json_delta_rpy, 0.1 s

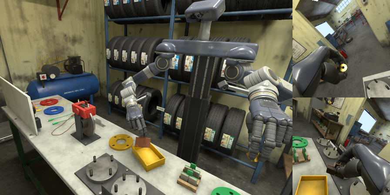R 472 -97 980, 13 46 -88, 72 56 40, 0, tips 15 39 124, 24 53 125, 6 53 126, -10 42 56, -22 42 51. L 603 290 1153, 44 7 -90, -89 -12 -45, 19, tips 15 -30 124, 23 -64 125, 6 -63 125, -10 -43 56, -22 -42 51. Base. Camera 983 219 1379, -80 -49 -34, -53 84 5

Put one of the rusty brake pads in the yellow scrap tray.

{"right": {"position": {"x": -5.4, "y": 1.8, "z": -10.7}, "rotation": {"roll": 2.1, "pitch": -0.8, "yaw": 3.4}}, "left": {"grip": 0.04}}
